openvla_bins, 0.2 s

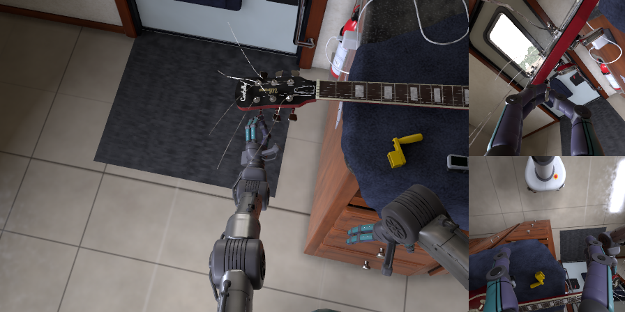R 239 143 860, 0 38 93, -98 -19 8, 83, tips 0 -50 96, 8 49 97, -8 49 97. L 56 -76 1146, 10 -92 38, 67 35 66, 0, tips 0 6 95, 8 -5 96, -8 -5 96. Camera 1961, 0 -38 -93

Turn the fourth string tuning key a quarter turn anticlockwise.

128 128 128 128 128 128 255 128 128 128 128 128 128 128 128 128 128 128 128 129 128 128 2 128 150 145 128 110 139 128 109 140
